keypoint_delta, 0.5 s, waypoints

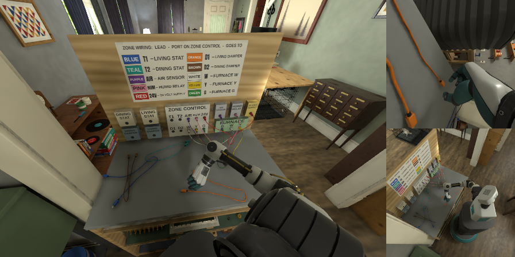R -13 649 348, -64 76 9, -10 3 -99, 18, tips 15 24 124, 15 70 125, 6 43 74, -10 40 66, -21 39 60. Base. Head -38 39. Camera 1554, 0 63 77, 100 0 0

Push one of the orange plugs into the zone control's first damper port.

R501510484488494488493492479t500499500i500499500m500500500r500500500l501500499 B500500500 E500500
